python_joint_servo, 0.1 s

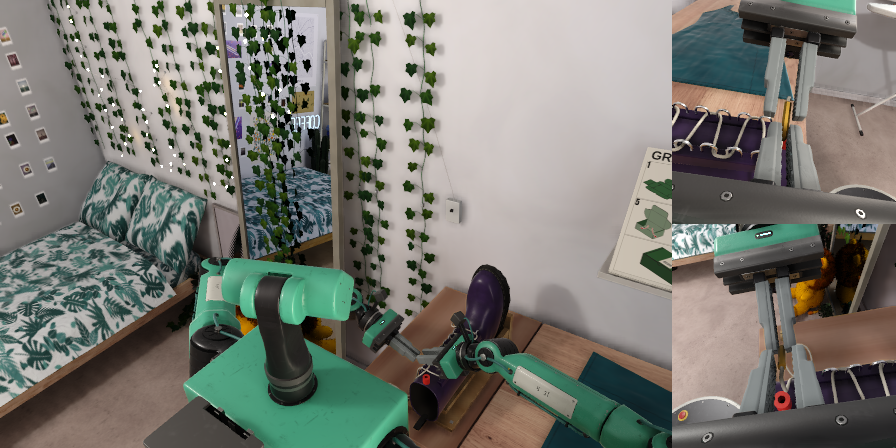R joints 78 44 -92 119 -76 29 -31, 482 16 962, 0 86 -51, 100 -1 0, 16. L joints 73 55 -92 118 -44 27 -70, 481 48 951, -1 -94 -35, -100 1 -1, 6. Torso joints 606. Base. Camera -308 -469 1903, 63 58 -51, 63 -77 -10
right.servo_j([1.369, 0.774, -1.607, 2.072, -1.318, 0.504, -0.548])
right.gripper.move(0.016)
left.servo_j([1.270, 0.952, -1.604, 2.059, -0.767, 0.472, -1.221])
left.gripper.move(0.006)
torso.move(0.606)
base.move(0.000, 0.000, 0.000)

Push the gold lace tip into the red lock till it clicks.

right.servo_j([1.369, 0.769, -1.611, 2.071, -1.325, 0.501, -0.541])
left.servo_j([1.270, 0.953, -1.604, 2.059, -0.766, 0.474, -1.221])
left.gripper.move(0.000)
